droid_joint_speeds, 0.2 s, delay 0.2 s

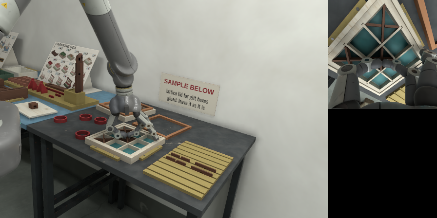R joints -35 31 -11 119 0 27 29, 519 205 29, 14 1 -99, 96 -26 14, 0, tips 0 -13 158, 30 105 171, 0 9 160, -30 105 171. Torso joints 701. Camera 175 -613 447, 49 81 -31, 87 -48 11

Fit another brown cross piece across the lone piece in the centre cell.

[0.76, -0.01, 0.75, -0.04, -0.38, 0.10, -1.75, 0.93, 0.000, 0.000, 0.000, 0.000, 0.028, -0.021, 0.000, 0.000, 0.000, 0.000, 0.031, -0.021, 0.000]
